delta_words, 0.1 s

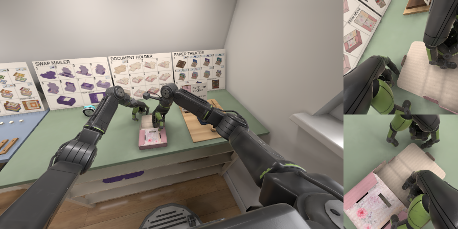R -81 490 394, -5 78 -62, -47 53 70, 40, tips 15 9 115, 15 84 116, 6 44 74, -10 40 66, -21 39 59. L -183 505 497, 4 98 -17, -58 -11 -81, 41, tips 15 -9 115, 15 -86 116, 6 -44 74, -10 -40 66, -21 -39 60. Base. Head -12 44. Camera 1315, 0 70 72, 100 0 0

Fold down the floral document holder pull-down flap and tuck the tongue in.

R right 1 down 5 near 1 tipnear 1 tipright 1 open 5t500500500i499509500m500500500r500500500l500500500 L down 2 near 2 tipnear 1 close 1t501500500i500502500m500500500r500501500l499500500 B500500500
